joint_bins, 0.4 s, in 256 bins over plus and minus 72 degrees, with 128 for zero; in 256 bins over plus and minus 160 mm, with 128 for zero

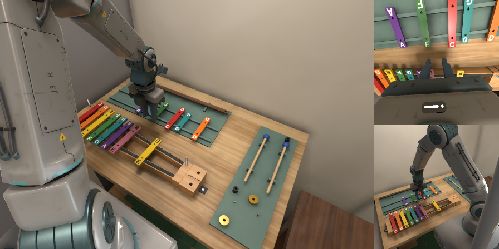R joints -45 29 -25 118 19 38 6, 454 182 903, -1 0 -100, 2 -100 0, 28. Torso joints 516. Camera 67 -213 1436, 58 36 -73, 53 -85 1

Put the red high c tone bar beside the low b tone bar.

144 141 128 109 132 136 112 65 128
